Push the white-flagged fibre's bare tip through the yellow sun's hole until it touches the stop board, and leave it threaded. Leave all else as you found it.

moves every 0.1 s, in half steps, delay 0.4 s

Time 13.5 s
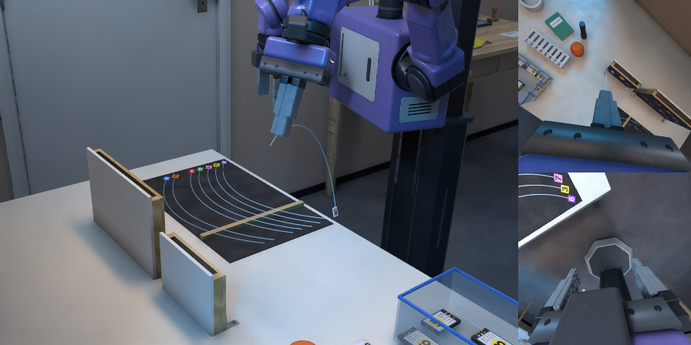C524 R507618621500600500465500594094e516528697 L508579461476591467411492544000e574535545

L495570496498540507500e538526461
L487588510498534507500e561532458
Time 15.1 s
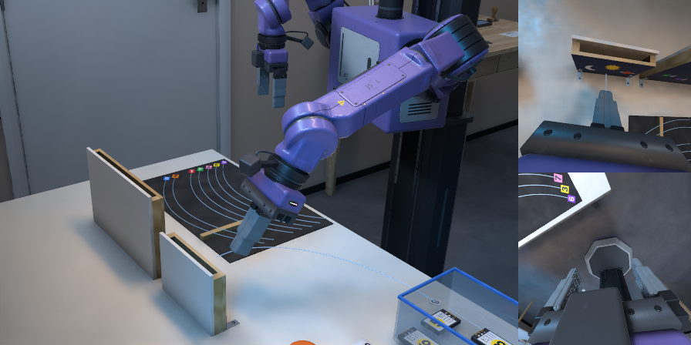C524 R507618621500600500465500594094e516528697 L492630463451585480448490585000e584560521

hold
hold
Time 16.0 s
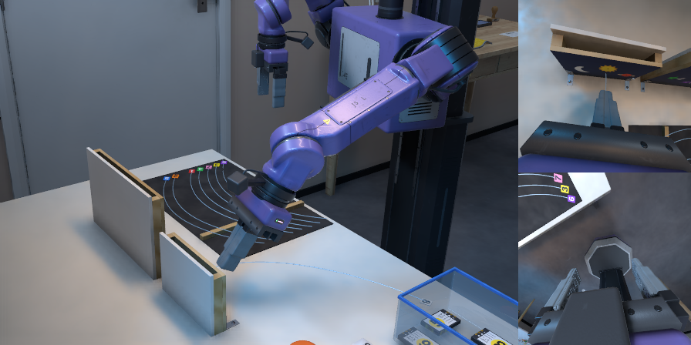C524 R507618621500600500465500594094e516528697 L488637463450584480448490585000e581564520

L492500493
hold
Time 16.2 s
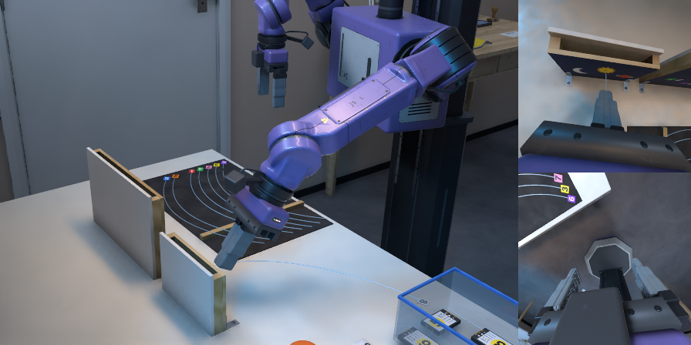C524 R507618621500600500465500594094e516528697 L487636464450584480448490585000e580564520

hold
hold
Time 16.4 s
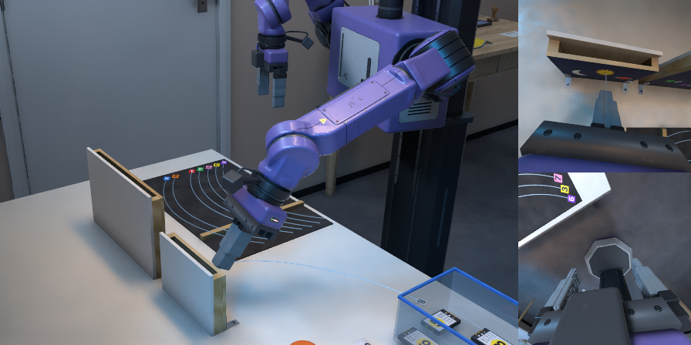C524 R507618621500600500465500594094e516528697 L486636463450584480448490585000e580566520

L495500496498496501500
L489500493498492504500
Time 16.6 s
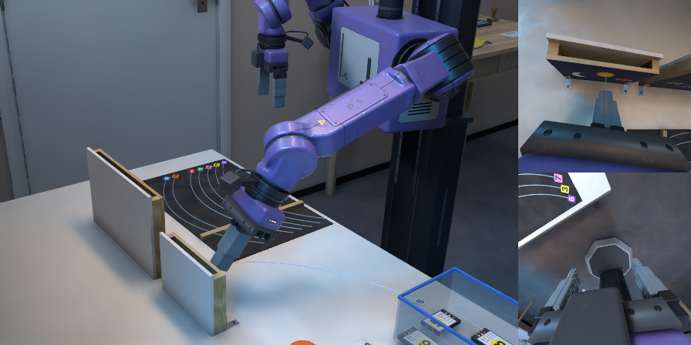C524 R507618621500600500465500594094e516528697 L485636462450584480448490585000e579567520

L485500491496490505500
L485500491496490505500
L485500491495490504500
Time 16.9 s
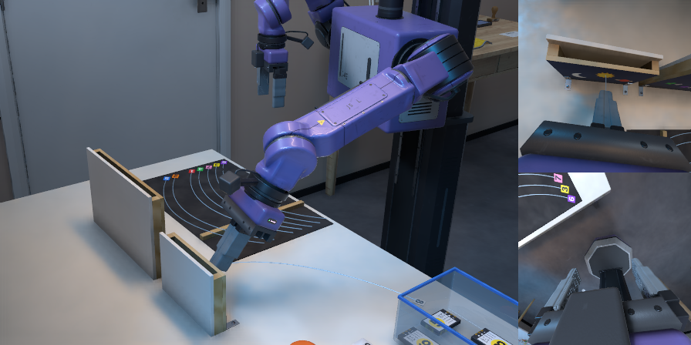C524 R507618621500600500465500594094e516528697 L485636462450584480448490585000e579567520

L488498491495490504500
L489498493495492504500
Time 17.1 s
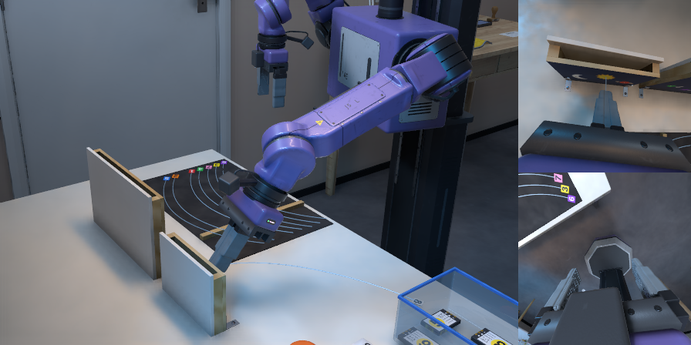C524 R507618621500600500465500594094e516528697 L484636462450584478446489584000e578567520

L492498493497494502500
hold
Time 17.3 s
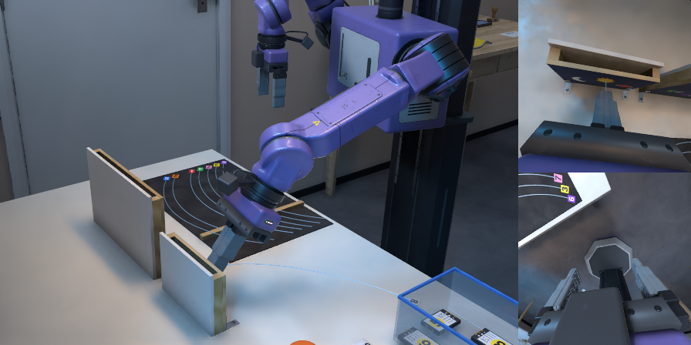C524 R507618621500600500465500594094e516528697 L483636461449583476444490582000e577567520

hold
hold
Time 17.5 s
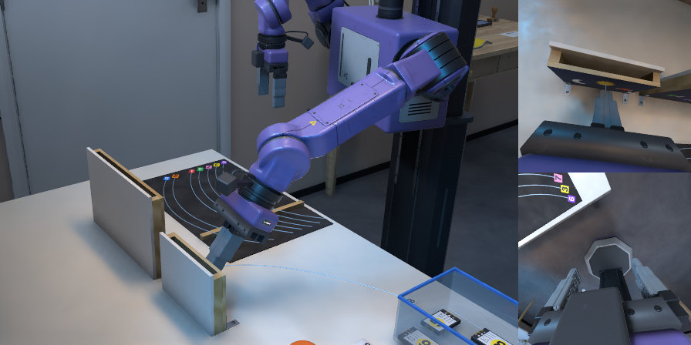C524 R507618621500600500465500594094e516528697 L482636460449582473442490581000e576567521

hold
L497500500
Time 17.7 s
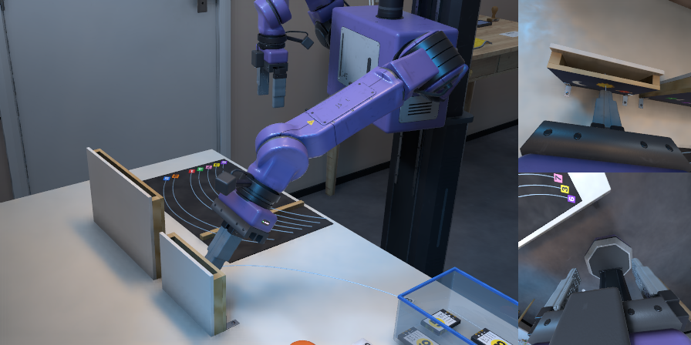C524 R507618621500600500465500594094e516528697 L481636460449581472441490580000e575566521

hold
hold
L499500498
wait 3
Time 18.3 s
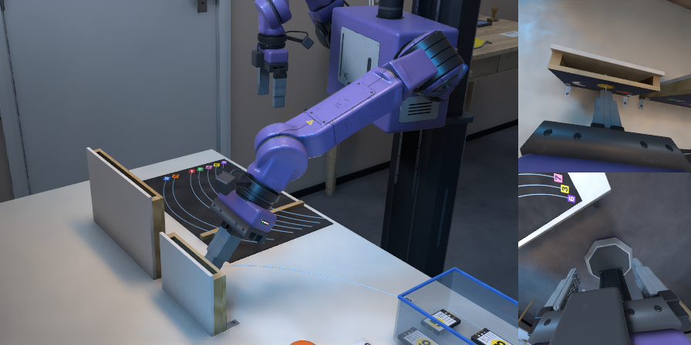C524 R507618621500600500465500594094e516528697 L481636460449581472440490580000e575566521

L500500500501500502530
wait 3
L501498502500500500530
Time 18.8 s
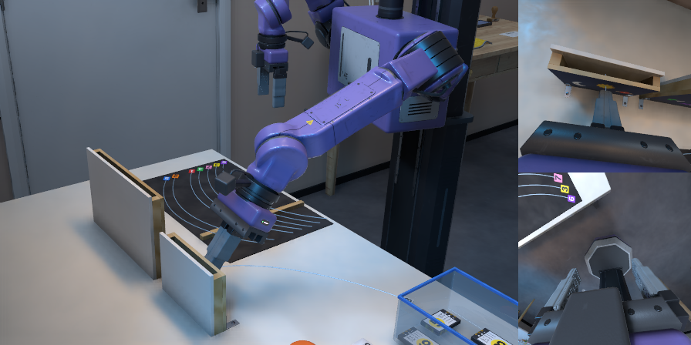C524 R507618621500600500465500594094e516528697 L481636460449581472440490580000e575567521

L504486502
L507470502
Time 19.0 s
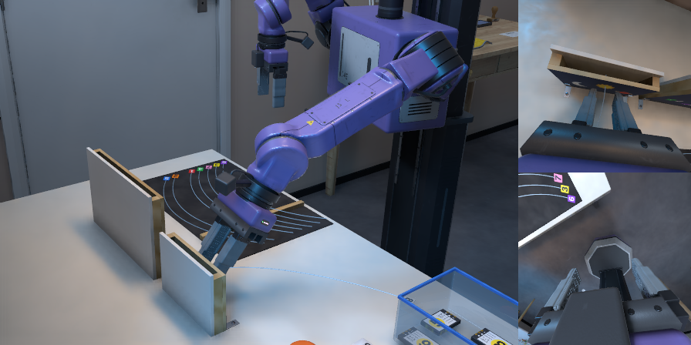C524 R507618621500600500465500594094e516528697 L481636460449581472440490580030e575567521

L512446503
L517422502
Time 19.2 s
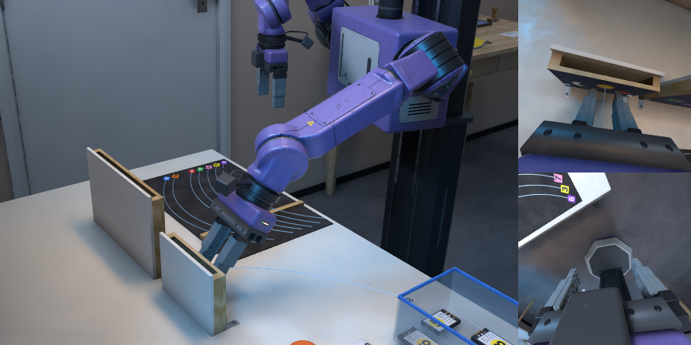C524 R507618621500600500465500594094e516528697 L481636460449581472440490580045e575567521

L521406504
L521404504
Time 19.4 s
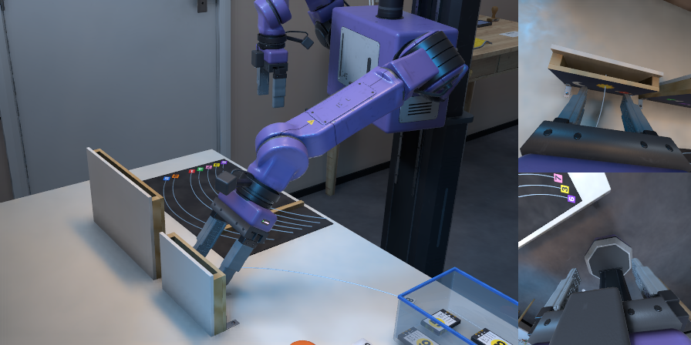C524 R507618621500600500465500594094e516528697 L481635460449581472440490580060e575566521

L515428503
hold
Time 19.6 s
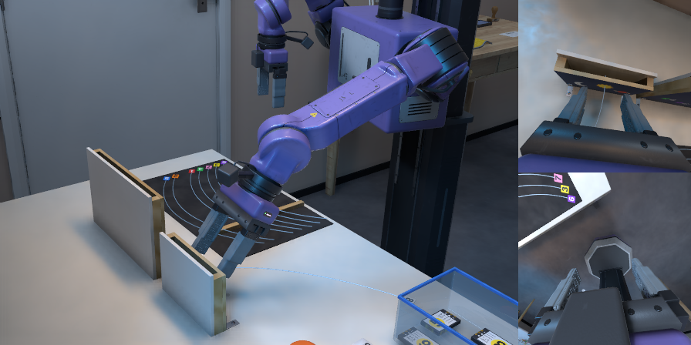C524 R507618621500600500465500594094e516528697 L482631460448581472440490580060e577565521

hold
hold
